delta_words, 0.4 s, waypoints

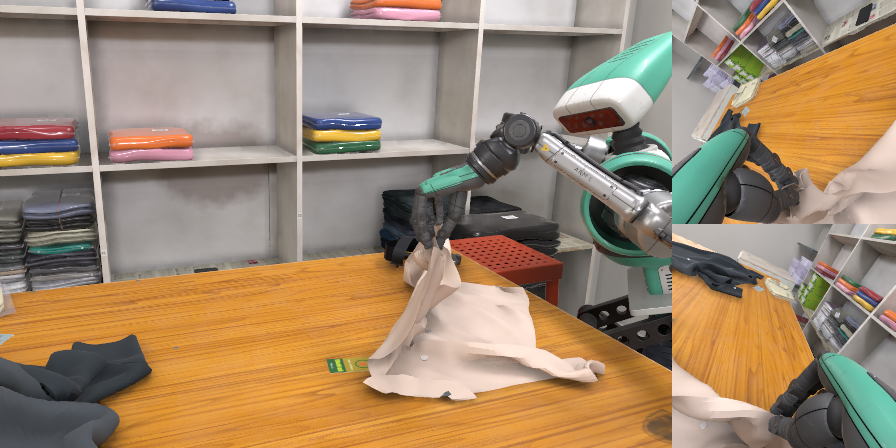R 224 326 1209, -22 95 -21, -98 -21 4, 0, tips 14 35 126, 20 48 125, 4 50 126, -13 47 122, -28 49 110. L 163 288 931, -14 99 -9, 91 9 -40, 0, tips 15 -37 125, 22 -51 126, 9 -52 126, -13 -47 121, -27 -49 109. Camera 484, 0 27 96, 100 -1 0

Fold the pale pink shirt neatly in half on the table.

R up 1t503526490i500488495m500492496r500500500l500500500 L left 1 up 1 tipaway 0 open 1t506452471i496527486m496514492r500500500l500500500
